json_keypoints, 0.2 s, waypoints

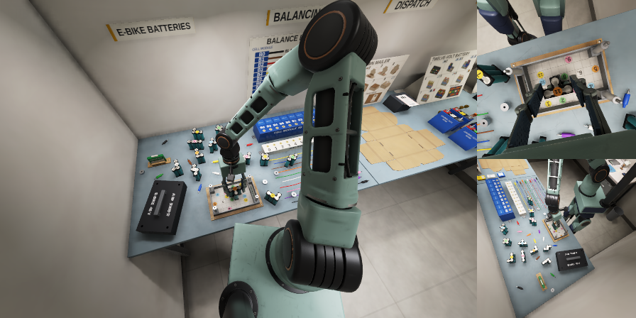R 278 187 78, -24 -10 -97, -37 93 0, 60. Base. Camera -9 142 753, 56 6 -83, 10 -99 0
{"arm": {"points": [307.4, 198.3, 193.5, 293.1, 149.6, 77.6, 263.6, 224.1, 77.7]}, "base": [0.0, 0.0, 0.000]}

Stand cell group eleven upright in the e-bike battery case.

{"arm": {"points": [307.5, 198.3, 193.5, 295.0, 144.9, 77.6, 261.7, 228.8, 77.7]}}
